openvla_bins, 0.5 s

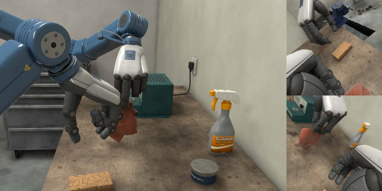R -136 95 717, -14 91 39, 79 -14 59, 50, tips 22 30 176, 34 102 178, 9 102 178, -14 57 93, -30 55 85. L -70 28 948, -6 93 37, -2 -38 93, 0, tips 21 -48 176, 34 -68 177, 9 -69 177, -15 -61 79, -31 -59 72. Camera 469, 4 -95 -30

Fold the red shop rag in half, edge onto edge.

128 128 128 128 128 128 94 128 128 128 128 128 128 128 128 128 128 128 128 128 128 128 128 128 128 128 128 128 0 128 128 128 128 128 128 128 128 128 128 128 128 128 128 128
